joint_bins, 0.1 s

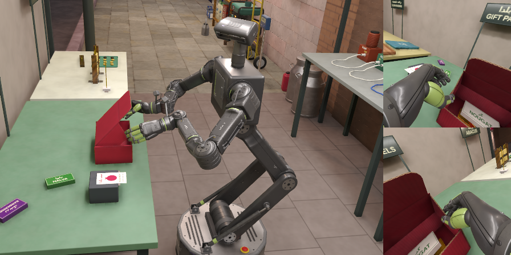R joints 45 35 -73 118 -25 -89 149, 547 -118 132, 84 37 -39, 47 -86 21, 2, tips 16 39 125, 22 58 127, 4 54 124, -12 55 121, -28 51 110. L joints 55 44 -78 129 -13 -91 143, 518 134 158, 76 -40 -51, -58 -77 -25, 32, tips 15 -24 124, 21 -71 125, 4 -70 125, -13 -70 122, -28 -72 109. Torso joints 381. Base. Camera 581 1662 964, -19 -87 -45, -98 18 6

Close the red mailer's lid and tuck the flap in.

128 128 128 128 128 128 128 0 128 128 128 128 128 128 128 128 128 128 128 128 128 128 128 138 133 133 135 148 129 112 82 128 126 128 128 130 128 128 129 128 128 130 128 128 130 128 128 128 128 128
